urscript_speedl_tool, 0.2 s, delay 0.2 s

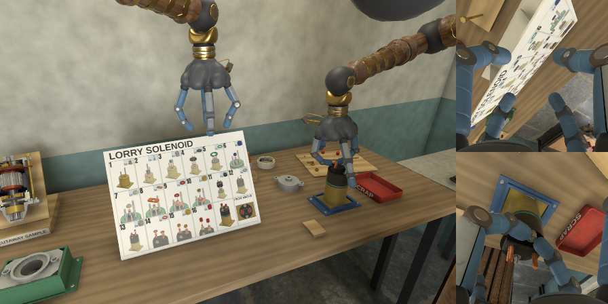R 349 430 781, 8 100 0, 100 -8 2, 12, tips 0 -15 162, 131 0 169, 1 16 164, -137 0 165. L -63 250 713, 0 100 0, 99 0 16, 83, tips 0 51 179, 52 0 179, 0 -51 178, -52 0 179. Base. Camera 569, -1 43 90, 100 3 0

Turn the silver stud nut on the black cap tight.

speedl(in_tool([-0.002, -0.002, -0.001, 0.39, -0.08, -1.49]), a=5) # right
rq_move(232) # right
set_thumb([0.000, -0.007, 0.002]) # right
set_index([0.000, 0.000, 0.000]) # right
set_middle([0.000, 0.000, 0.000]) # right
set_ring([-0.017, 0.000, -0.015]) # right
speedl(in_tool([0.000, 0.000, 0.000, 0.00, 0.00, 0.00]), a=5) # left
rq_move(146) # left
set_thumb([0.000, 0.000, 0.000]) # left
set_index([0.000, 0.000, 0.000]) # left
set_middle([0.000, 0.000, 0.000]) # left
set_ring([0.000, 0.000, 0.000]) # left
set_base([0.000, 0.000, 0.00])
